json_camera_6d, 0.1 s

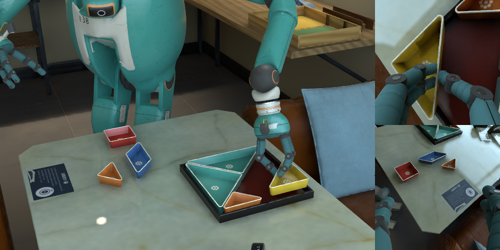R -445 -137 1444, 69 72 3, -25 28 -93, 126, tips 0 -75 146, 12 74 147, -12 74 147. L 228 115 1314, 16 98 7, -89 12 43, 0, tips 0 8 144, 12 -6 146, -12 -6 145. Base. Camera 1441, -3 -90 -44
{"right": {"position": [-0.445, -0.137, 1.444], "rotation": [0.678, -0.637, -0.367, -0.246, 0.275, -0.930], "gripper": 0.126, "thumb": [0.000, -0.075, 0.146], "index": [0.012, 0.074, 0.147], "middle": [-0.012, 0.074, 0.147]}, "left": {"position": [0.228, 0.115, 1.314], "rotation": [-0.417, 0.134, -0.899, -0.895, 0.115, 0.432], "gripper": 0.000, "thumb": [0.000, 0.008, 0.144], "index": [0.012, -0.006, 0.146], "middle": [-0.012, -0.006, 0.145]}, "base": [0.000, 0.000, 0.000]}

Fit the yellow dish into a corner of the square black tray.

{"right": {"position": [-0.445, -0.137, 1.444], "rotation": [0.678, -0.637, -0.367, -0.245, 0.275, -0.930], "gripper": 0.126, "thumb": [0.000, -0.075, 0.146], "index": [0.012, 0.074, 0.147], "middle": [-0.012, 0.074, 0.147]}, "left": {"position": [0.229, 0.127, 1.319], "rotation": [-0.418, 0.132, -0.899, -0.893, 0.120, 0.433], "gripper": 0.000, "thumb": [0.000, -0.020, 0.126], "index": [0.012, 0.017, 0.133], "middle": [-0.012, 0.015, 0.133]}, "base": [0.000, 0.000, 0.000]}
